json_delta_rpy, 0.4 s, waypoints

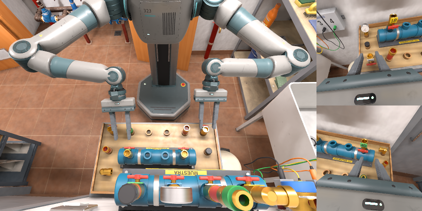R 671 -142 128, 76 6 -64, 9 -100 0, 46. L 599 229 99, 74 2 -67, 3 -100 0, 46. Base. Camera 835 49 796, -43 -6 -90, -5 100 -4

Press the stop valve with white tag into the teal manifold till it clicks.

{"right": {"position": {"x": 17.3, "y": -88.9, "z": -31.6}, "rotation": {"roll": 0.1, "pitch": 0.1, "yaw": 1.0}}, "left": {"position": {"x": -0.1, "y": -0.5, "z": 0.4}}, "base": {"forward": 0.1, "left": 0.1, "turn_left": 0.0}}
